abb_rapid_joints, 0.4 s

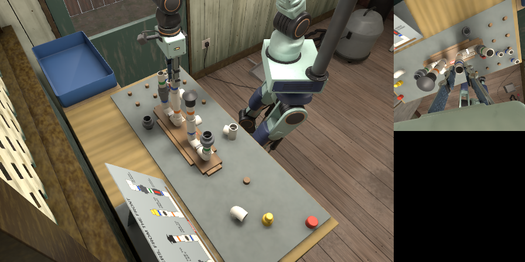R joints -36 24 -4 85 2 71 3, 469 281 286, 1 1 -100, 47 -88 0, 25. Torso joints 416. Base. Camera 362 1001 926, 3 -61 -79, -100 -3 -1
MoveAbsJ [-35.6,24.1,-4.0,84.8,1.6,70.6,3.3], vmax, fine, tool0;
g_MoveTo 25.3;
Set_torso [415.7];
Set_base [0.0,0.0,0.0];

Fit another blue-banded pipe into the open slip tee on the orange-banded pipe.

MoveAbsJ [-35.5,25.5,-3.8,86.9,1.6,67.7,3.2], vmax, fine, tool0;
g_MoveTo 0.0;
Set_torso [414.6];
Set_base [-0.1,0.1,0.0];
